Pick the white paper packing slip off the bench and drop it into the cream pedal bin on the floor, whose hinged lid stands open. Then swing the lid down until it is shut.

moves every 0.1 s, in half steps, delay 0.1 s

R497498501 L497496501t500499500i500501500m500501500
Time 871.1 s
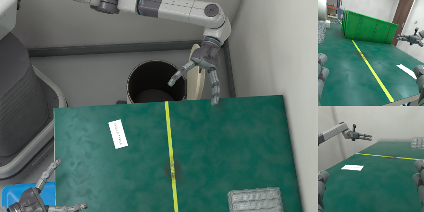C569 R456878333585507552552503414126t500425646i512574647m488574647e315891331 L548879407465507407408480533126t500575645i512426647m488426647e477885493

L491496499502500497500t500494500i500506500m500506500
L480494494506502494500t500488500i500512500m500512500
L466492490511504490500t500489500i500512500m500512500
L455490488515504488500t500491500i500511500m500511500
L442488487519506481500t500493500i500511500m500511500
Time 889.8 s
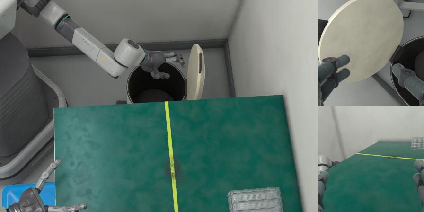C569 R456878333585507552552503414126t500425646i512574647m488574647e315891331 L540948457574567505438571468064t500541645i512460646m488459647e414903501

L534446495537522483500
L539456494524514489500
L551462494
L558478494
L557498496e553500484
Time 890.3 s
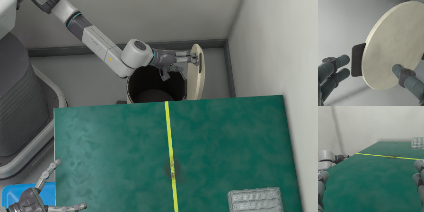C569 R456878333585507552552503414126t500425646i512574647m488574647e315891331 L552936455581558509443582493064t500541645i512460646m488459647e425903504

L543514499e541500488
L526524500
L507530500500500500500
L501526498
L497516501
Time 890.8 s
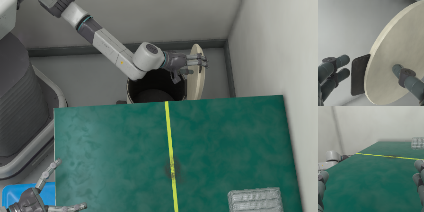C569 R456878333585507552552503414126t500425646i512574647m488574647e315891331 L560941455581558509443582493064t500541645i512460646m488459647e433903501

hold
hold
L483498501499500502500
L465496504500498504500
L440494505498498506500
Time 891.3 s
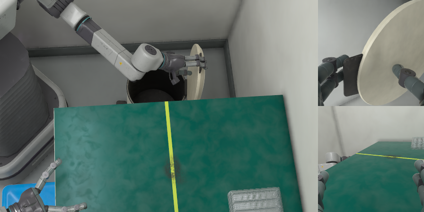C569 R456878333585507552552503414126t500425646i512574647m488574647e315891331 L558943455581558509442581493065t500541645i512460646m488459647e432903501

L426494505500496507500t500497500i500503500
L416498506499496509500t500491500i500508500e446496518
L410500507500496512500t500497500i500502500m500502500e443492518
L408500515498494515500t500489498i500508499m500511499e442490517
L408498522495492518500t500478494i500516496m500520496e441488515
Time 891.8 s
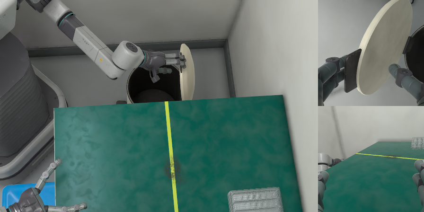C569 R456878333585507552552503414126t500425646i512574647m488574647e315891331 L537943456575565511435576490057t500536645i512464647m488460647e418902505

L417514523497492519500t500466488i500527493m500530493e448488512
L420536518498492518500t500473489i500523493m500525493e449488506
L430554513498494515500t500515506i500492504m500493503e457490501
L435564509497494512500t500526510e462492497
L444572507497494512500t500526508i500483505m500484504
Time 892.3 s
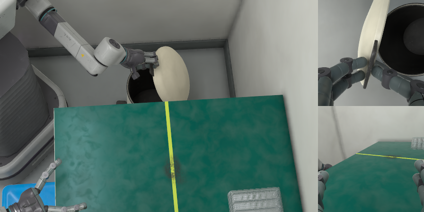C569 R456878333585507552552503414126t500425646i512574647m488574647e315890331 L516952461563576513425565484018t500516641i512482644m488480644e404899509

L449574506497496512500t500509502i500493501m500494501
L452580505497496512500t500501500i500498500
L459582505497496512500
L466584505497494512500t500498500e501506487
L473580504495494511500t500498500
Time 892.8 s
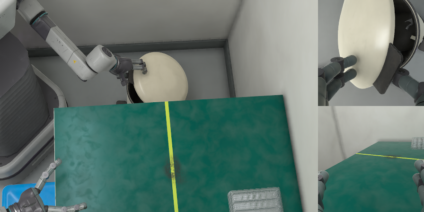C569 R456878333585507552552503414126t500425646i512574647m488574647e315891331 L503973462554583514420556479043t500531646i512471647m488470646e397898506

L476578504496496510500
L482572503496498510500
L492560505498498511500t500489498i500506500m500506500
L497544505i500508500m500507499
L501524506497498508500t500484497i500510500m500508499
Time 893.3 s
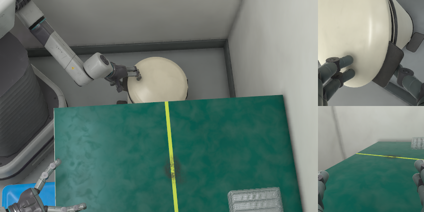C569 R456878333585507552552503414126t500425646i512574647m488574647e315890331 L498990462549586514417551476057t500540647i512465646m488468647e397899502

L504510505t500483497
Lt500482497i500512499m500507499
Lt500480496i500513498m500508498
L505498503
L492500505t500479495i500514498m500509498
L478500505t500478495i500515498
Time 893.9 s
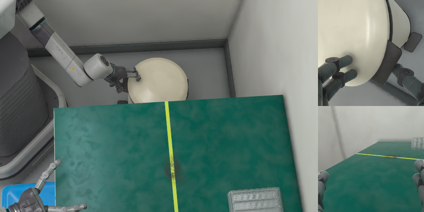C569 R456878333585507552552503414126t500425646i512574647m488574647e315891331 L497993463549586513417550476055t500540647i512465646m488472646e398900501

L463494502
L459480498t500490498i500506500m500502500e475488510
L464460489t500509505i500490504m500489504e472486511
L477436481t500536508i500465506m500465506e475488506
L488420474t500549503i500452501m500456502e478490500
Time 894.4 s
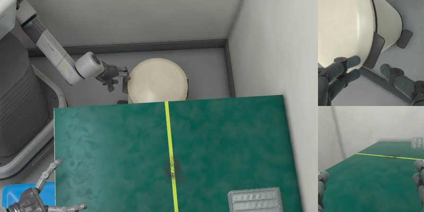C569 R456878333585507552552503414126t500425646i512574647m488574647e315891331 L488988462547587513416548475037t500526646i512472647m488472647e391897504

L488418474t500542497i500462497m500460497e482492498
L492424476t500525495i500478496m500477496e486496496
L494436480e490498494
L496452483e495500492
L498464489t500500499
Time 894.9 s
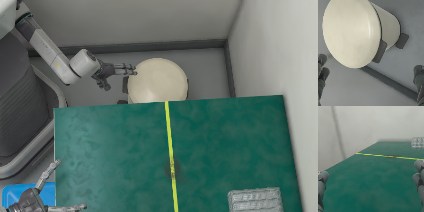C569 R456878333585507552552503414126t500425646i512574647m488574647e315891331 L486969455546588513416548475126t500576646i512426647m488427647e386895504

L498480496t500499500
hold
hold
hold
hold
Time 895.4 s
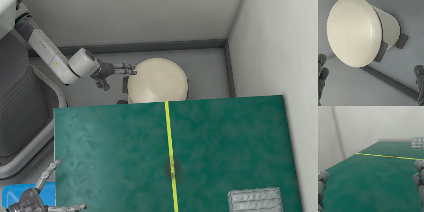C569 R456878333585507552552503414126t500425646i512574647m488574647e315891331 L485966454546588513416548475126t500575645i512426647m488426647e385894503

hold
hold
hold
hold
